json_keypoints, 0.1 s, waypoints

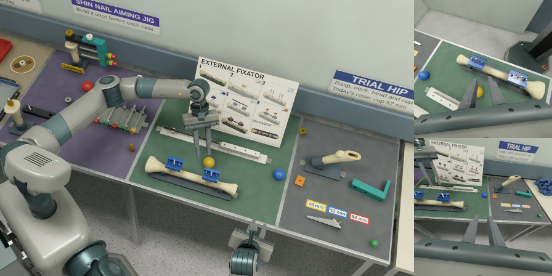R 582 -355 232, 67 36 -64, 47 -88 0, 26. L 655 19 143, -20 -42 -88, -91 42 0, 30. Base. Camera 15 -658 1635, 39 40 -83, 78 -63 6
{"right": {"points": [501.6, -398.4, 309.4, 571.6, -334.9, 232.1, 593.1, -375.0, 232.1]}, "left": {"points": [678.4, 70.1, 249.3, 632.1, 29.8, 143.2, 677.7, 8.4, 143.4]}, "base": [0.0, 0.0, 0.000]}

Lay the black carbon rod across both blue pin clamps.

{"right": {"points": [501.3, -398.0, 309.9, 571.4, -334.6, 232.5, 592.9, -374.7, 232.5]}, "left": {"points": [679.0, 131.0, 230.9, 645.5, 71.0, 130.1, 688.3, 63.0, 130.1]}, "base": [0.0, -0.1, 0.000]}
